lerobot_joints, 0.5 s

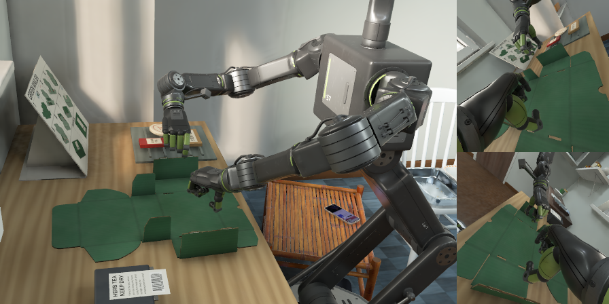R joints 52 37 -49 84 99 -74 -59, 491 -110 113, -1 20 -98, -1 98 20, 28, tips 16 17 106, 16 77 107, 6 44 75, -10 40 66, -21 39 60. L joints 93 44 -129 111 -17 -11 101, 461 66 74, 19 -28 -94, -51 79 -34, 29, tips 16 -17 107, 16 -77 108, 6 -44 74, -10 -40 66, -22 -39 60. Torso joints 393. Base. Camera 699 1161 739, -24 -87 -42, -97 23 7
{"right_j1.pos": 52.3, "right_j2.pos": 36.9, "right_j3.pos": -49.4, "right_j4.pos": 84.4, "right_j5.pos": 99.4, "right_j6.pos": -73.9, "right_j7.pos": -58.9, "right_grip.pos": 29, "right_thumb_x.pos": 16.4, "right_thumb_y.pos": 17.1, "right_thumb_z.pos": 106.5, "right_index_x.pos": 16.3, "right_index_y.pos": 76.9, "right_index_z.pos": 107.4, "right_middle_x.pos": 6.1, "right_middle_y.pos": 43.7, "right_middle_z.pos": 74.7, "right_ring_x.pos": -9.8, "right_ring_y.pos": 40.2, "right_ring_z.pos": 66.5, "right_little_x.pos": -21.3, "right_little_y.pos": 38.8, "right_little_z.pos": 60.0, "left_j1.pos": 93.4, "left_j2.pos": 43.9, "left_j3.pos": -128.6, "left_j4.pos": 110.7, "left_j5.pos": -16.9, "left_j6.pos": -10.8, "left_j7.pos": 101.5, "left_grip.pos": 30, "left_thumb_x.pos": 15.9, "left_thumb_y.pos": -16.8, "left_thumb_z.pos": 106.6, "left_index_x.pos": 16.2, "left_index_y.pos": -77.2, "left_index_z.pos": 107.5, "left_middle_x.pos": 6.1, "left_middle_y.pos": -43.8, "left_middle_z.pos": 74.3, "left_ring_x.pos": -9.7, "left_ring_y.pos": -40.2, "left_ring_z.pos": 66.2, "left_little_x.pos": -21.5, "left_little_y.pos": -39.3, "left_little_z.pos": 60.0, "t1.pos": 393.2, "forward.pos": 0.0, "left.pos": 0.0, "turn_left.pos": 0.0}

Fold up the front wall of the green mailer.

{"right_j1.pos": 53.2, "right_j2.pos": 42.0, "right_j3.pos": -48.2, "right_j4.pos": 82.7, "right_j5.pos": 101.5, "right_j6.pos": -79.3, "right_j7.pos": -64.0, "right_grip.pos": 29, "right_thumb_x.pos": 16.3, "right_thumb_y.pos": 17.2, "right_thumb_z.pos": 105.8, "right_index_x.pos": 16.2, "right_index_y.pos": 77.3, "right_index_z.pos": 107.7, "right_middle_x.pos": 6.1, "right_middle_y.pos": 43.7, "right_middle_z.pos": 74.8, "right_ring_x.pos": -9.8, "right_ring_y.pos": 40.2, "right_ring_z.pos": 66.6, "right_little_x.pos": -21.0, "right_little_y.pos": 38.8, "right_little_z.pos": 60.1, "left_j1.pos": 84.4, "left_j2.pos": 40.9, "left_j3.pos": -125.4, "left_j4.pos": 121.9, "left_j5.pos": -12.8, "left_j6.pos": -45.6, "left_j7.pos": 103.5, "left_grip.pos": 30, "left_thumb_x.pos": 15.8, "left_thumb_y.pos": -16.5, "left_thumb_z.pos": 106.7, "left_index_x.pos": 16.2, "left_index_y.pos": -77.3, "left_index_z.pos": 107.6, "left_middle_x.pos": 6.1, "left_middle_y.pos": -43.9, "left_middle_z.pos": 73.8, "left_ring_x.pos": -9.8, "left_ring_y.pos": -40.2, "left_ring_z.pos": 65.4, "left_little_x.pos": -20.9, "left_little_y.pos": -39.2, "left_little_z.pos": 59.2, "t1.pos": 393.1, "forward.pos": 0.0, "left.pos": 0.0, "turn_left.pos": 0.0}
